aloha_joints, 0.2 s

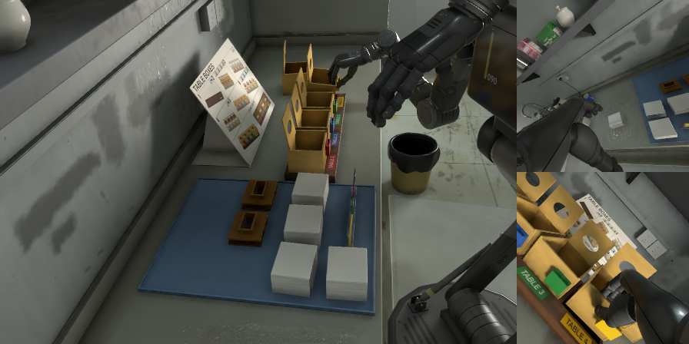R joints 2 16 79 105 54 -85 -58, 248 -631 98, 38 -19 -91, 91 -12 40, 1, tips 15 38 124, 21 55 126, 4 53 125, -13 50 122, -28 50 110. L joints 110 58 -62 104 84 -104 43, 431 290 474, 0 0 -100, -100 0 0, 96, tips 15 12 123, 21 -106 124, 4 -106 125, -13 -107 122, -28 -104 102. Torso joints 354. Base. Camera 732 864 793, -10 -83 -56, -98 18 -9
[1.912, 1.010, -1.088, 1.814, 1.459, -1.818, 0.749, 1.00, 0.015, 0.012, 0.123, 0.021, -0.106, 0.124, 0.004, -0.106, 0.125, -0.013, -0.107, 0.122, -0.028, -0.104, 0.102, 0.030, 0.282, 1.376, 1.838, 0.942, -1.486, -1.017, 0.01, 0.015, 0.038, 0.124, 0.021, 0.055, 0.126, 0.004, 0.053, 0.125, -0.013, 0.050, 0.122, -0.028, 0.050, 0.110, 0.354, 0.000, 0.000, 0.000]

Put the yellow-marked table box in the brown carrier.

[1.912, 1.011, -1.088, 1.814, 1.459, -1.818, 0.749, 1.00, 0.015, 0.012, 0.123, 0.021, -0.106, 0.124, 0.004, -0.106, 0.125, -0.013, -0.107, 0.122, -0.028, -0.104, 0.102, 0.028, 0.268, 1.380, 1.836, 0.946, -1.477, -1.022, 0.00, 0.013, 0.052, 0.119, 0.020, 0.045, 0.122, 0.004, 0.051, 0.123, -0.012, 0.047, 0.121, -0.029, 0.050, 0.109, 0.354, 0.000, 0.000, 0.000]
